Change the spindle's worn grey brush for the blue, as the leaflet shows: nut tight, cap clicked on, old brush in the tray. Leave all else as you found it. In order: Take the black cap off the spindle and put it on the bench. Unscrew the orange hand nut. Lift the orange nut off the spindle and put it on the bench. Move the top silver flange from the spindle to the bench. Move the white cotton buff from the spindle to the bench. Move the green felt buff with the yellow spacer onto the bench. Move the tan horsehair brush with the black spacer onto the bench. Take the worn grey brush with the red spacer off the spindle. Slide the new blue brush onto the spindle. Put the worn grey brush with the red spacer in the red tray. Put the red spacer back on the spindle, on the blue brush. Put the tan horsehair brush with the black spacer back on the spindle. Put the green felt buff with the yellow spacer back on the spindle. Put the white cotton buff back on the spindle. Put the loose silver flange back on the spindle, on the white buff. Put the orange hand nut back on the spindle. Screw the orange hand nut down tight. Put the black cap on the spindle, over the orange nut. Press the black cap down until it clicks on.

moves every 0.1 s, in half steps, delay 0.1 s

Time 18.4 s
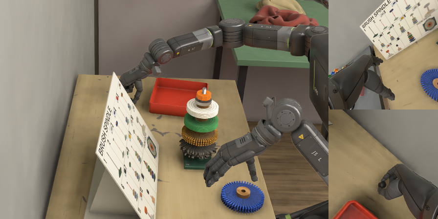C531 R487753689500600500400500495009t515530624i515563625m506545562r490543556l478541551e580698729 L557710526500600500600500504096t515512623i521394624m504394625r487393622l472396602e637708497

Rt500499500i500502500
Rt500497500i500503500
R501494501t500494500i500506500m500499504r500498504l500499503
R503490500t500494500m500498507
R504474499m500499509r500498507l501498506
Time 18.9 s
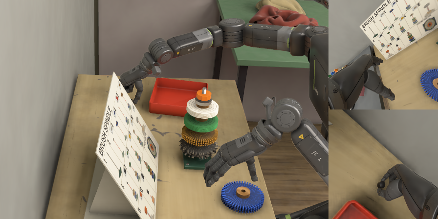C531 R487752689500600500400500495016t515526624i515569625m506544565r490542558l478541552e580698729 L557710526500600500600500504096t515512623i521394624m504394625r487393622l472396602e637708497

R506458494500502500500t500497500i500503500l501499503
R517440477500506500500t500492500i500508500m500500504r500500504
R533432456500510500500t500489500i499510500m500500502r500500502l500500502
R544426442500514500500m500500502r500500502
R550422436500516500500r500500502
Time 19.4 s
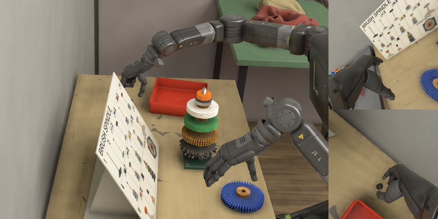C531 R491740683500600500400500500031t515515624i515579625m506543573r490540564l479539557e580692730 L557710526500600500600500504096t515512623i521394624m504394625r487393622l472396602e637708497

R551420432500516500500l500500502
R552418431499514499500
R551420432499514499500
R551418432500514500500
R551420432500516500500
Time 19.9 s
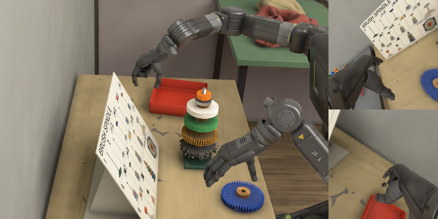C531 R504720665499600500401499514035t515512624i514581625m506543574r490541566l478539559e576682724 L557710526500600500600500504096t515512623i521394624m504394625r487393622l472396602e637708497

R551420432500516497500
R551420432500514497500
R551418432500514500500
R554420432500514500500e490440436
R552422434500516500500e500420435
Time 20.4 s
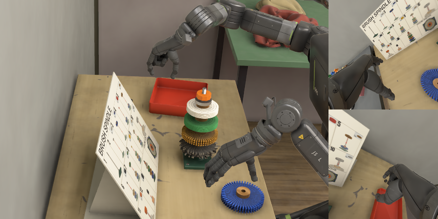C531 R517700647500600500404500527035t515512624i514581625m506543574r490541566l478539559e572669709 L557710526500600500600500504096t515512623i521394624m504394625r487393622l472396602e637708497

R551422432500516500500e511400432
R552424431500516500500e525392429
R559440424500516500500e533398419
R564464417499516499500e537414415
R565488412499516499500e537430407
